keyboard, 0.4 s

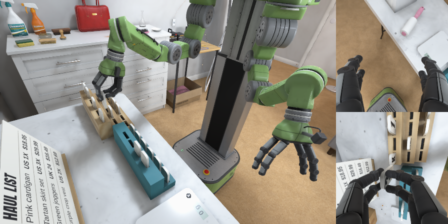R -223 388 611, -27 94 -18, 78 33 53, 3, tips 19 -24 147, 18 -6 134, -18 -7 134, -18 -27 147. L 359 424 309, -8 88 -47, -100 -7 3, 126, tips 18 74 147, 18 -74 147, -18 -74 147, -18 74 147. Base. Camera 611, 3 60 80, 100 -6 0

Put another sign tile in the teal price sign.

R> d53 f2 s52 l1 x2
